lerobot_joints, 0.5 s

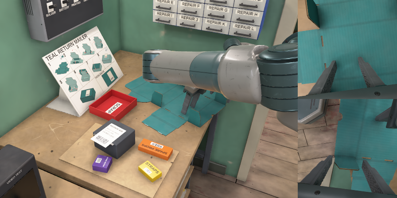R joints 30 39 -44 110 43 -101 -51, 535 -280 43, 10 -6 -99, 99 13 9, 83. L joints 70 -2 -105 77 61 -73 96, 585 -111 17, 20 3 -98, 15 -99 0, 60. Torso joints 840. Base. Camera -111 737 794, 63 -54 -56, -65 -76 2
{"right_j1.pos": 30.4, "right_j2.pos": 39.2, "right_j3.pos": -43.8, "right_j4.pos": 110.0, "right_j5.pos": 43.0, "right_j6.pos": -101.2, "right_j7.pos": -51.4, "right_grip.pos": 65, "left_j1.pos": 70.2, "left_j2.pos": -1.8, "left_j3.pos": -105.1, "left_j4.pos": 77.2, "left_j5.pos": 60.6, "left_j6.pos": -73.3, "left_j7.pos": 96.5, "left_grip.pos": 47, "t1.pos": 839.8, "forward.pos": 0.0, "left.pos": 0.0, "turn_left.pos": 0.0}

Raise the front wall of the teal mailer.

{"right_j1.pos": 39.4, "right_j2.pos": 36.6, "right_j3.pos": -45.2, "right_j4.pos": 103.7, "right_j5.pos": 47.0, "right_j6.pos": -104.0, "right_j7.pos": -53.0, "right_grip.pos": 65, "left_j1.pos": 69.1, "left_j2.pos": -2.3, "left_j3.pos": -105.7, "left_j4.pos": 75.5, "left_j5.pos": 60.0, "left_j6.pos": -72.1, "left_j7.pos": 95.8, "left_grip.pos": 47, "t1.pos": 840.0, "forward.pos": 0.0, "left.pos": 0.1, "turn_left.pos": 0.0}
